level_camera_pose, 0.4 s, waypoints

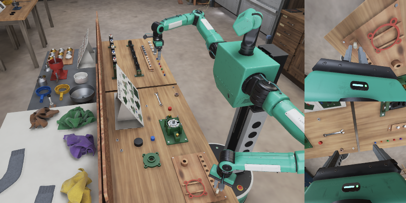R 43 789 1566, 0 100 0, -22 0 98, 110. L 333 1018 612, 0 100 0, -84 0 55, 21. Base. Camera 1083, 0 62 78, 100 -1 0
R511697641500600500478500598110 L583754403500600500416500555021 B500500500

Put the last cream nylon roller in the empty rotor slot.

R510697642500600500478500598110 L583758403501600500417501555021 B500501500
